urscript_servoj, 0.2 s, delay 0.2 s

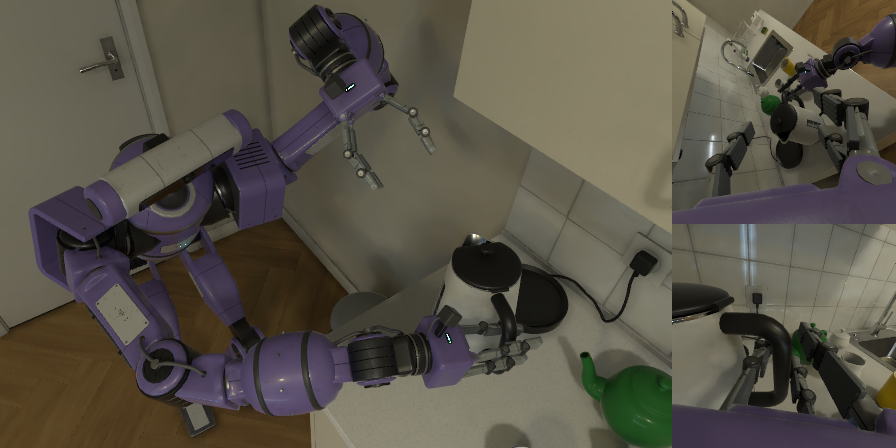R joints 125 25 -54 57 -76 27 -21, 792 333 200, 36 92 -13, 92 -37 -10, 30. L joints 25 127 72 101 -87 97 11, 533 275 423, 82 10 -56, -26 -80 -53, 90. Torso joints 254. Camera 1000 -180 924, -58 41 -70, 57 82 1
servoj([2.1757, 0.4416, -0.9507, 0.9913, -1.3267, 0.4797, -0.3613]) # right
rq_move(196) # right
servoj([0.4423, 2.2185, 1.2642, 1.7624, -1.5106, 1.6970, 0.1834]) # left
rq_move(76) # left
set_torso([0.254])

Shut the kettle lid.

servoj([2.2979, 0.5116, -1.2230, 1.0005, -0.9588, 0.3582, -0.4440]) # right
rq_move(254) # right
servoj([0.4460, 2.2217, 1.2668, 1.7574, -1.5094, 1.7014, 0.1817]) # left
set_torso([0.253])
